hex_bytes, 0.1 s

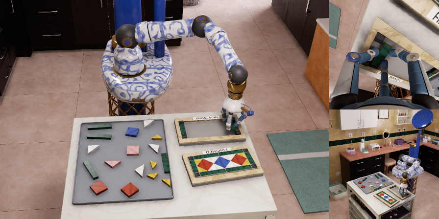R 294 1131 1371, -1 100 -1, -99 -1 -15, 25, tips 0 -22 146, 17 11 145, -17 11 146. Base. Camera 2001, 1 61 79, 100 -1 0

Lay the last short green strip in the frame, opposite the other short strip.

7D77C5807809804822ED4800800800800800800800800800800800800
